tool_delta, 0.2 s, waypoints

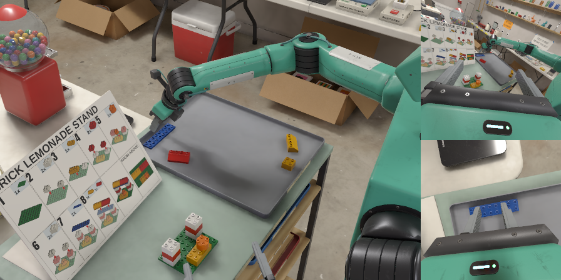R -153 968 1209, -38 89 26, 57 1 82, 41. L 25 701 506, -21 7 97, 95 -21 22, 110. Camera 1029, 0 65 76, 100 -1 0

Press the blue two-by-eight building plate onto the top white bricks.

R502502509500501500500 L500500500500500500500
